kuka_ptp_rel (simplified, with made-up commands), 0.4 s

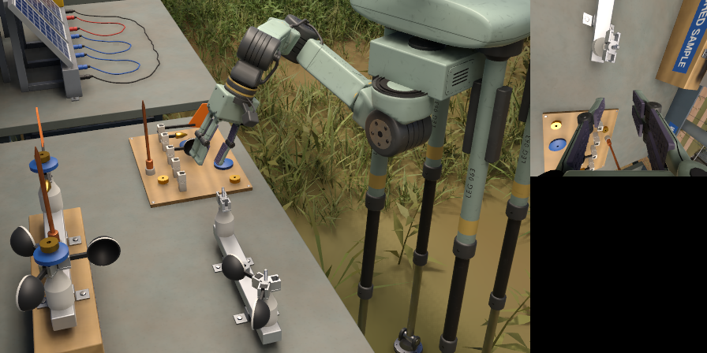R joints 96 106 -59 128 -82 92 -42, 602 -193 179, 39 -20 -90, 89 -15 42, 44. Torso joints 600. Base. Camera 1331 821 859, -56 -65 -51, -75 66 -1

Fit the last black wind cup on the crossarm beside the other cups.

PTP_REL {A1 9.89, A2 -0.57, A3 -1.87, A4 -0.97, A5 -0.75, A6 -0.98, A7 15.05}
